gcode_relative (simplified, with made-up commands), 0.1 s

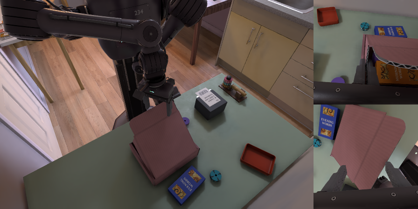R 455 -27 266, 9 2 -100, -76 -64 -9, 79. L 436 67 142, 77 14 -62, 18 -98 0, 2. Base. Camera 847 -184 805, -59 23 -77, 40 92 -3

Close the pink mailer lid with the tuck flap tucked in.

T1 G91 G1 X0.1 Y0.5 Z-1.8 A0.0 B-0.2 C0.2 S79.3
T2 G91 G1 X0.0 Y0.0 Z0.0 A0.0 B0.0 C0.0 S3.9
